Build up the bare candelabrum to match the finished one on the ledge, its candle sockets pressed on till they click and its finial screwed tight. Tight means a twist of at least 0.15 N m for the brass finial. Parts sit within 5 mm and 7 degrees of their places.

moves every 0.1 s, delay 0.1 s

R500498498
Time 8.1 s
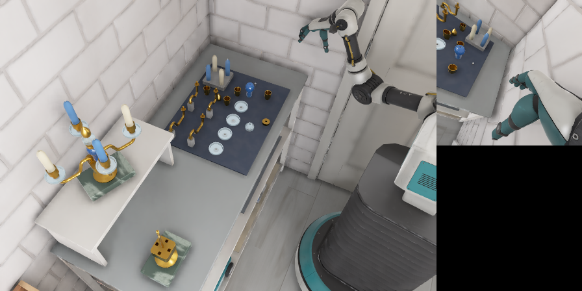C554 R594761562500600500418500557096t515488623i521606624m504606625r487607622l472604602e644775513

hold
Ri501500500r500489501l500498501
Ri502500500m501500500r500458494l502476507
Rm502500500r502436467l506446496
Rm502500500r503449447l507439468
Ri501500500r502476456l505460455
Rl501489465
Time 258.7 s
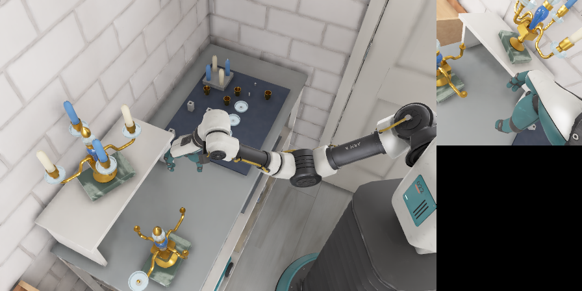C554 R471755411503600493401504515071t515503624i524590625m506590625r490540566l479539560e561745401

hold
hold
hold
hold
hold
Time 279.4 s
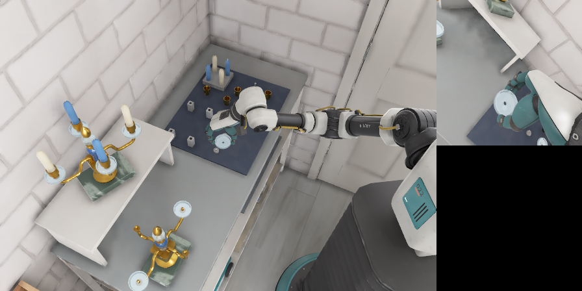C554 R500767445507600496402508520051t515513624i524579625m506580625r490542556l478542550e594749448

hold
B501500504
B504499515
B509498530
B513498545
B517498558
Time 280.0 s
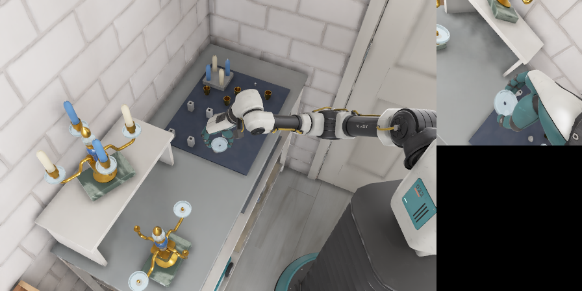C554 R495766440507600496402508516051t515513624i524579625m506580625r490542556l478542550e588749447

R497500497 B519497566
B521497570
B520498569
R501498499 B518498564
B516498557
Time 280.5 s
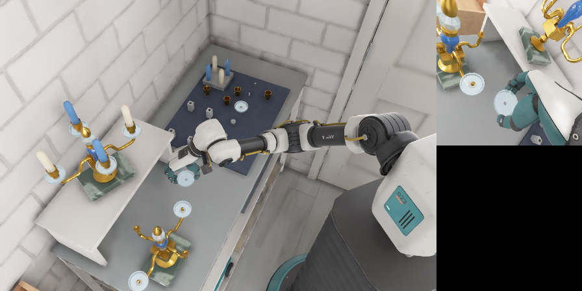C554 R467767405509600498401508492051t515513624i524579625m506580625r490542556l478542550e557749433

B513498544
B509499529
B504499513
hold
hold
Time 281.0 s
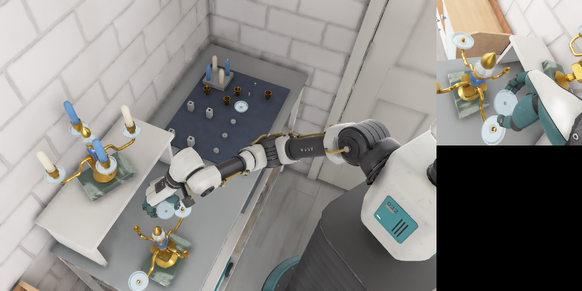C554 R455767380509600500403508478051t515513624i524579625m506580625r490542556l478542550e540749422

hold
hold
hold
R492495497500498501500
R483490494499497502500
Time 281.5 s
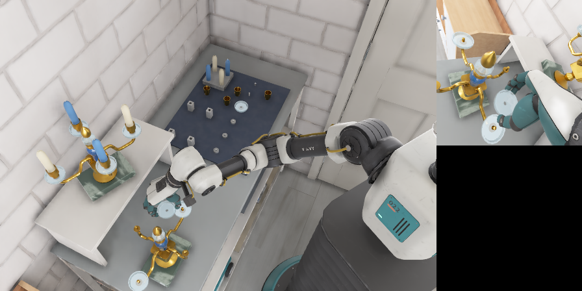C554 R456767381508600499403508478051t515513624i524579625m506580625r490542556l478542550e540749422

R474485489499495502500
R469483485499493503500
R465481481499490503500
R467483479499489504500
R475493480499491503500
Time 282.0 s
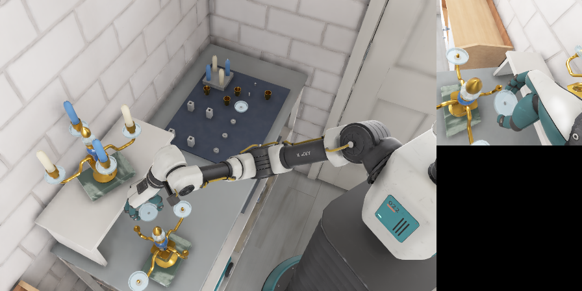C554 R441760375505600498406504467051t515513624i524579625m506580625r490542556l478542550e529746407

R484504485499494503500
R493509492
R499509498500499501500
R502505500
hold
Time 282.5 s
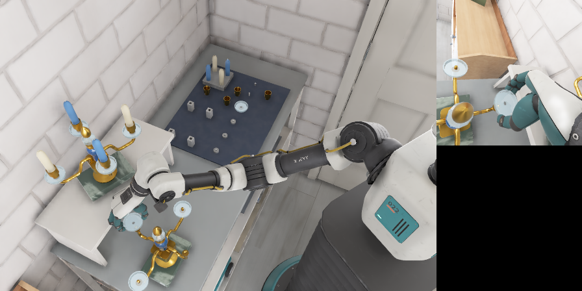C554 R433762369502600497409501458051t515513624i524579625m506580625r490542556l478542550e525744398

R502498499500500501500
hold
hold
hold
R501500500
R501502501
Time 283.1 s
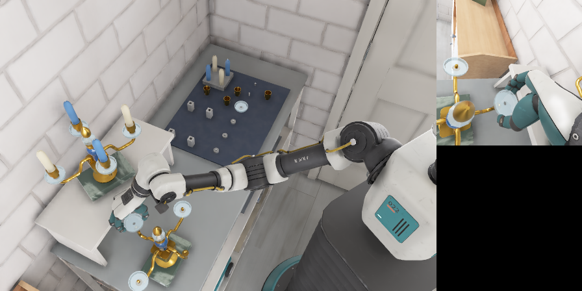C554 R433763368502600497409500458051t515513624i524579625m506580625r490542556l478542550e525744398

R502504500
R502504500
R502504499
R502503499
R502502500
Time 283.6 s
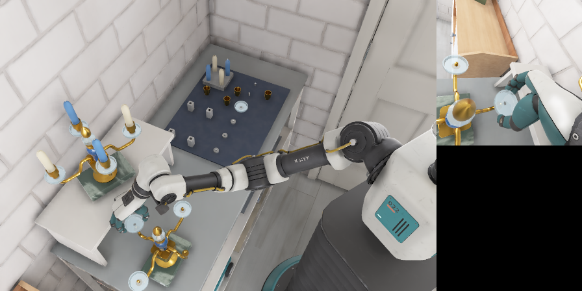C554 R433765369502600497409500458051t515513624i524579625m506580625r490542556l478542550e526745399

R502502500t502512499i499495500m500493498r500501500
R502501500
R501501499
R501500499
R501500499t499513498
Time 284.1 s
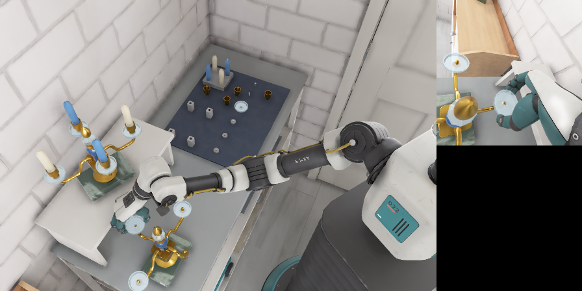C554 R433768369502600497409500458051t516513624i524579626m506579625r490543556l478542550e527746399

R502501500
R502502500
R502502500
R502502499
R502502499
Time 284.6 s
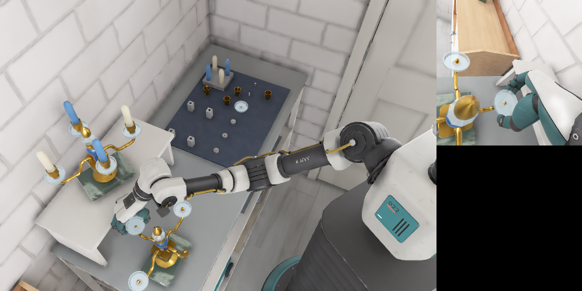C554 R433769369502600497409500458051t516513624i524579626m506580625r490543556l478542550e527746399

R501502499
R501502500
R502502500
R502501500
hold
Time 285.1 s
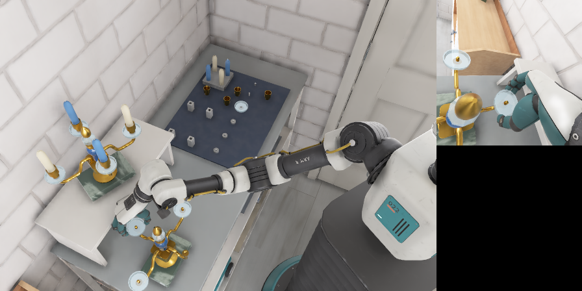C554 R433772369502600497409500458051t515513624i524579626m506580625r490543556l478542550e528747399

hold
Rt500510499m500494499
Rt500504500i500498500m500498500
Rt500499500i500501500m500501500
Rt500497500i500503500m500503500
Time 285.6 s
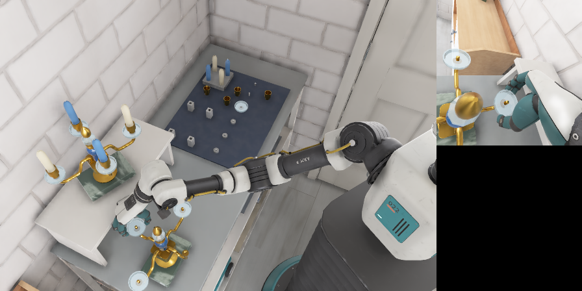C554 R433772369502600497409500458052t515512624i524580626m506580625r490543556l478542550e528747399

Rt500496500i500505500m500505500
Rt500491500i500510500m500509500r500498504l500499503
Rt500493500i500508500r500499503
Rr500498507l501498506
Rt500499500m500501500r500500504l501499503
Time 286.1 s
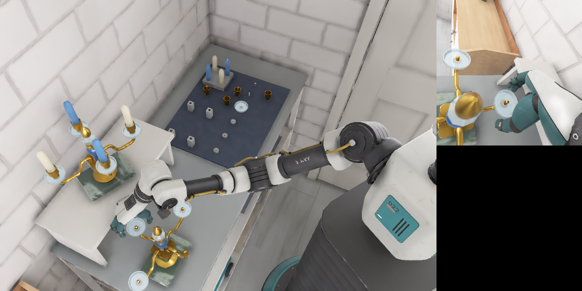C554 R433772369502600497409500458070t515504624i524590626m506589625r490542559l478541553e528747399

Rr500500504
Rr500500502l500500502
R501492499r500500502
R502485500r500500502
R503475502500499500500l500500502
R505467504500498500500r500499501
